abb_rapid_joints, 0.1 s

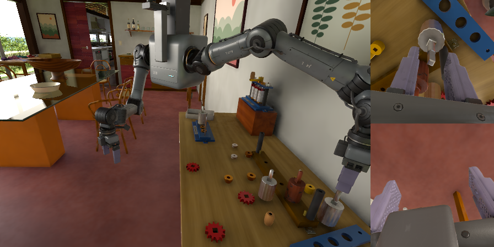R joints 21 -10 -40 84 21 -108 20, 461 43 783, 0 0 -100, 0 -100 0, 94. L joints 140 60 110 54 39 53 44, 192 865 961, 0 0 -100, 100 0 0, 35. Torso joints 376. Base. Camera 800 815 1303, -68 -61 -40, -68 73 4
T_ROB_R: MoveAbsJ [21.0,-9.8,-39.6,84.2,20.7,-107.5,20.5], vmax, fine, tool0;
T_ROB_R: g_MoveTo 94.0;
T_ROB_L: MoveAbsJ [139.7,60.3,110.3,53.8,39.5,53.4,44.5], vmax, fine, tool0;
T_ROB_L: g_MoveTo 35.3;
Set_torso [375.8];
Set_base [0.0,0.0,0.0];

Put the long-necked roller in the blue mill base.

T_ROB_L: MoveAbsJ [134.6,62.7,114.9,52.7,37.8,51.1,43.5], vmax, fine, tool0;
Set_base [0.0,-0.3,0.0];
